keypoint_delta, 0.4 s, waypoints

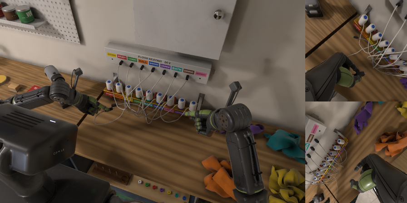R 146 565 474, -73 43 53, 60 78 19, 16, tips 15 25 124, 15 69 125, 6 43 74, -10 40 66, -22 39 59. L -201 681 611, 87 49 -10, 33 -71 -63, 1, tips 15 -34 124, 16 -56 126, 6 -45 63, -10 -43 56, -22 -41 51. Base. Camera 875, 1 72 70, 100 -1 0

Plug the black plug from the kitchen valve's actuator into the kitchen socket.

R500500500502504502497497500t500500500i500500500m500500500r500500500l500500500 L424479561517466546519465531t502482494i503519492m500500500r500500500l500500500 B500500500
